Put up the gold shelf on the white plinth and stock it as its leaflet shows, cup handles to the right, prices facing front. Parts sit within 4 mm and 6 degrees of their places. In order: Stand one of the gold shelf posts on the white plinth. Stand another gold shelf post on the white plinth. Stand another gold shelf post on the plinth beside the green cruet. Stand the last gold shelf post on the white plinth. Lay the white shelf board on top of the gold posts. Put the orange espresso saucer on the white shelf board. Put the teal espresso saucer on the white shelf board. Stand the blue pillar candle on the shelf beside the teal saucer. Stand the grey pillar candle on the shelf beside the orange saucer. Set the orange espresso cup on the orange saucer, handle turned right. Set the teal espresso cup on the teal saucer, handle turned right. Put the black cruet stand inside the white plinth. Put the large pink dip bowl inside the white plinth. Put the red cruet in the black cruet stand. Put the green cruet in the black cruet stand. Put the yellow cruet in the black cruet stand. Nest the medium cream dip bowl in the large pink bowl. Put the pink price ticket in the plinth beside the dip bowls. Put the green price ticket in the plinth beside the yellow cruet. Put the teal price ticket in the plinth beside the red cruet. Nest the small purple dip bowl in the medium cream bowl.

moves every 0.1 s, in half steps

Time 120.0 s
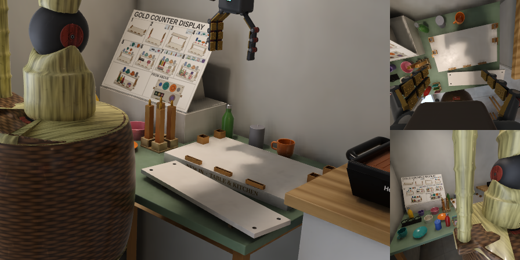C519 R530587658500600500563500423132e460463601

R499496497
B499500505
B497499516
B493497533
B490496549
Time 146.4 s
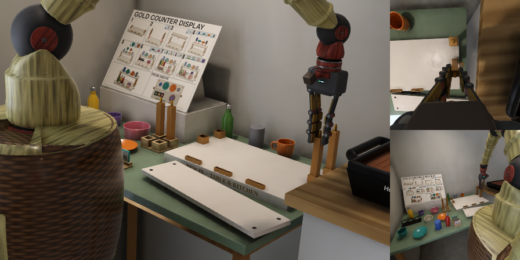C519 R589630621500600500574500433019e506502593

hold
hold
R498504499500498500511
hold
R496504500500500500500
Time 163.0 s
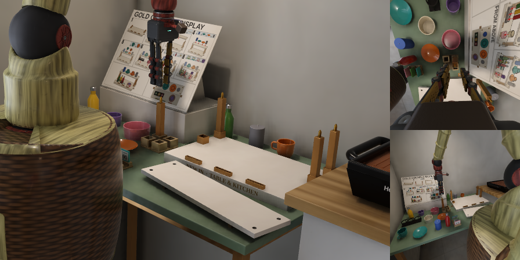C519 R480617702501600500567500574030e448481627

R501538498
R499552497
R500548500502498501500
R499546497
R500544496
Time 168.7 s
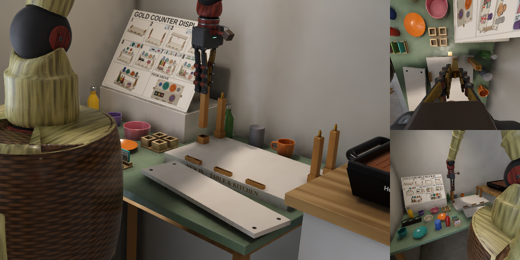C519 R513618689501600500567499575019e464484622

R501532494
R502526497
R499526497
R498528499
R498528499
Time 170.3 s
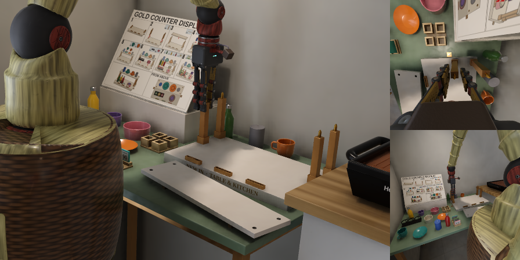C519 R514631689500600500567500575030e468490627

hold
hold
hold
hold
hold
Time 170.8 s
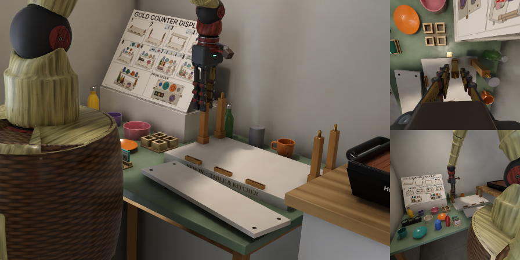C519 R514631689500600500567500575030e467490626

R498474499500500500540
R498454499500500500540
R498436499500500500540
R499438495500502500540
R500448479500502500540
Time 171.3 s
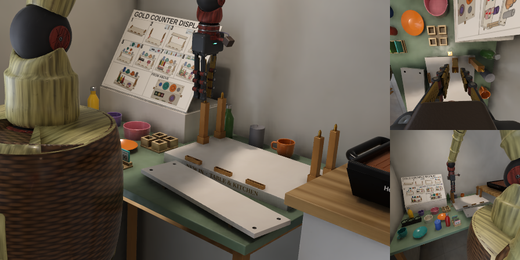C519 R514622689500600500567500575030e465484623

R501466459500502500540
R502484429500502500540
R504494403500504500540
R505506380500506500540
R505510369500506500540
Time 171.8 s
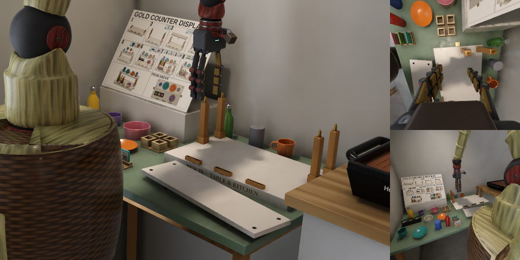C519 R514617673501600501569499573069e462477611

R504514363499506502540
R506514364497506501540
R505514366497506501540
R505514366498506499532
R506514364498506499500
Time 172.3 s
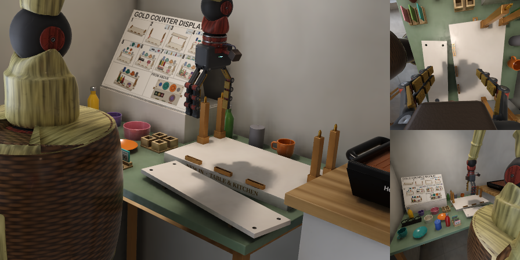C519 R516621639500600501573499569113e462472594

R503514365
R504518370497504501500
R504524379497506498500
R501534399496506500500
R502540425
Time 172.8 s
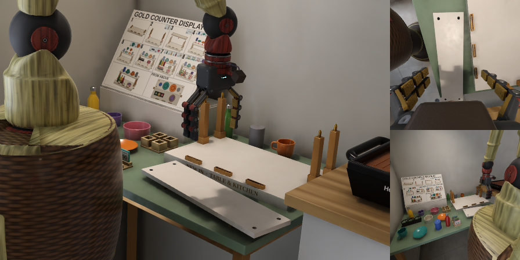C519 R518627604500600501576499565132e464471582

R500540456498502499500
R499534481498502499500
R498518496
hold
hold
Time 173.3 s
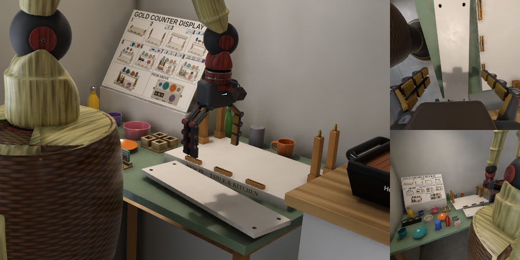C519 R519635598500600501577500564132e469475581

hold
R498498499
hold
hold
hold
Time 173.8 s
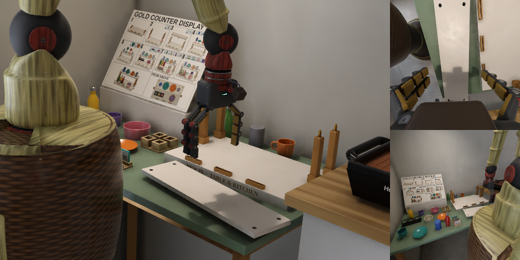C519 R519635598500600500577500564132e470475581

hold
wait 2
R498516499
R496536500
R496552500
R499556502
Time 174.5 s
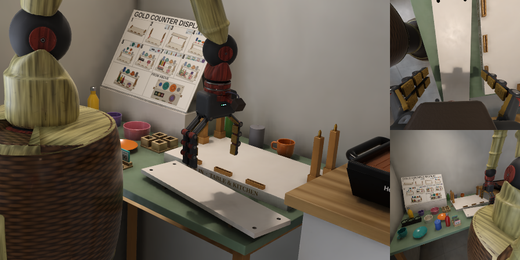C519 R519643598500600500577500564132e474479583

R496560500
R496560500
R497558498
R497556498
R498550499
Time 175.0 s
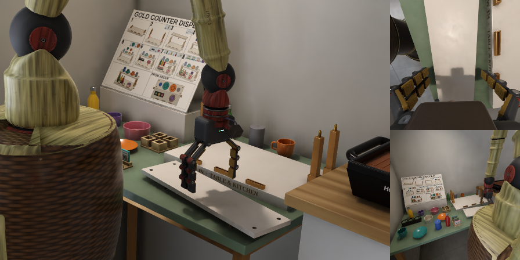C519 R518659598500600500577500564132e485490586

R496544500
R497536501
R496528500
R498514499
hold
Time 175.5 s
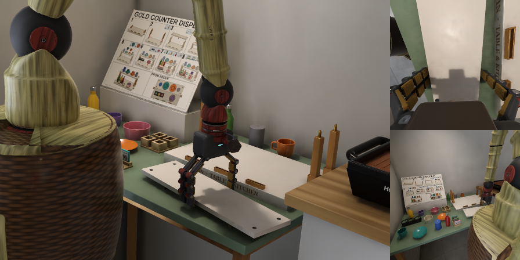C519 R518667598500600500577500564132e491498588

R498498499
hold
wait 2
R498496499500500500476
hold
hold
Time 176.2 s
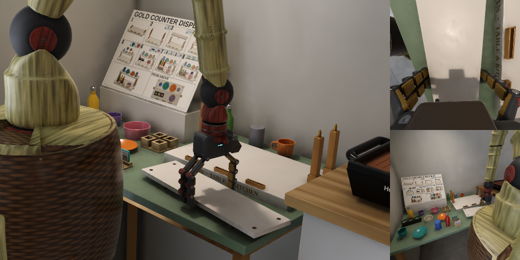C519 R518667598500600500577500564129e491498588

hold
hold
hold
hold
hold
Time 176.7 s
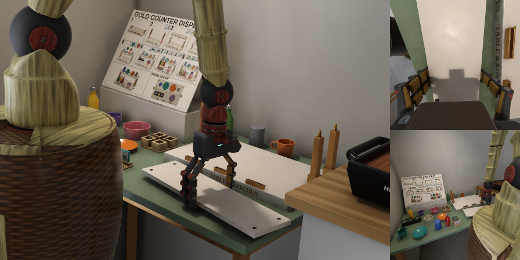C519 R518667598500600500577500564119e491498588

hold
hold
R498478499
R499454502
R503424506
